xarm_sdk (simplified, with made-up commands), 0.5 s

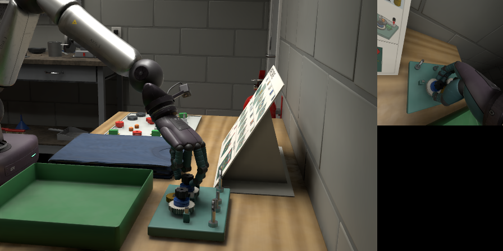R 629 -169 71, -2 0 -100, 83 -56 -1, 33, tips 15 23 124, 24 71 126, 6 71 125, -10 40 66, -22 40 59. Base. Camera 735 -1097 412, -11 97 -24, 99 12 2
arm.set_servo_cartesian([628.5, -169.5, 70.6, -179.2, 0.4, 55.9])
arm.set_gripper_position(294)
arm.move_thumb(14.6, 22.7, 124.4)
arm.move_index(23.8, 70.7, 125.6)
arm.move_middle(5.9, 71.1, 125.2)
arm.move_ring(-9.7, 39.9, 65.7)
arm.move_little(-21.6, 39.9, 58.8)
base.move(0.0, 0.0, 0.0)

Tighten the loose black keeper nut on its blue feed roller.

arm.set_servo_cartesian([629.4, -171.6, 73.0, -179.6, -0.1, 106.5])
arm.set_gripper_position(298)
arm.move_thumb(14.8, 22.7, 124.4)
arm.move_index(23.9, 71.2, 125.6)
arm.move_ring(-9.8, 40.7, 65.4)
arm.move_little(-20.7, 39.1, 59.5)
base.move(0.0, -0.1, 0.0)
